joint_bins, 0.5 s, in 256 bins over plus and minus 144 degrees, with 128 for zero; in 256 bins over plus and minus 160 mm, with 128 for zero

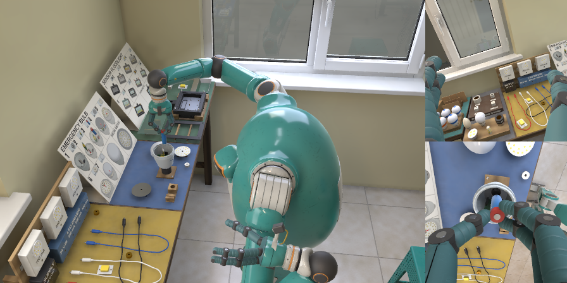R joints 72 66 -49 105 -91 100 43, 450 -253 216, 0 1 -100, -98 -18 -1, 8, tips 0 -14 146, 12 11 147, -12 10 146. L joints 14 31 129 144 -53 110 -106, 112 423 418, 98 -13 12, -9 -94 -33, 126, tips 0 75 145, 12 -74 147, -12 -74 147. Torso joints 484. Base. Camera 25 1084 1244, 13 -77 -62, -99 -15 -2

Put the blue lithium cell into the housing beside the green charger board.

131 125 123 127 126 129 130 0 128 128 128 128 128 128 128 128 128 128 128 128 128 128 128 128 255 128 128 128 128 128 128 128 128 128 128 128 128 128
